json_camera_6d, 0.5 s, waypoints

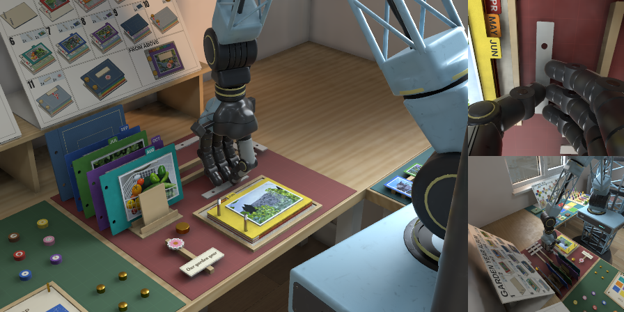R -7 35 1378, 0 86 50, -70 -36 62, 0, tips 0 -12 176, 30 7 178, 0 8 179, -30 7 178. Camera 747, 0 -86 -50
{"arm": {"position": [-0.007, 0.035, 1.378], "rotation": [-0.714, 0.353, -0.604, -0.700, -0.361, 0.616], "gripper": 0.000, "thumb": [0.000, -0.012, 0.176], "index": [0.030, 0.007, 0.178], "middle": [0.000, 0.008, 0.179], "ring": [-0.030, 0.007, 0.178]}}

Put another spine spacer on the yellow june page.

{"arm": {"position": [-0.004, 0.023, 1.357], "rotation": [-0.789, 0.310, -0.531, -0.615, -0.397, 0.681], "gripper": 0.000, "thumb": [0.000, -0.003, 0.172], "index": [0.030, 0.001, 0.176], "middle": [0.000, 0.002, 0.176], "ring": [-0.030, 0.001, 0.176]}}
